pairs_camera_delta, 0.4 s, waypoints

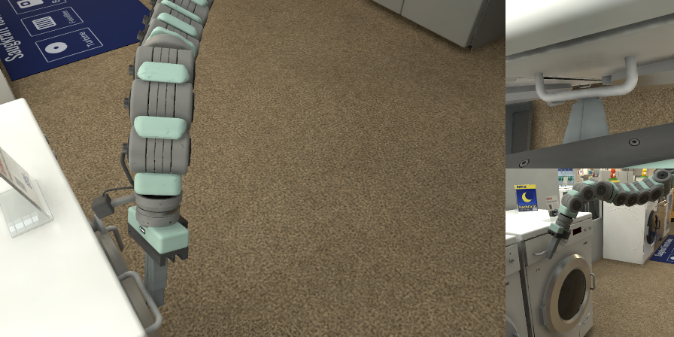R -158 209 707, -10 94 33, -62 -32 72, 0. Camera 1384, 0 -70 -72

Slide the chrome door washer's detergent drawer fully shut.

position x=+1 y=-3 z=-1 rotation rx=-0.3 ry=+0.3 rz=+0.0 grip=+40
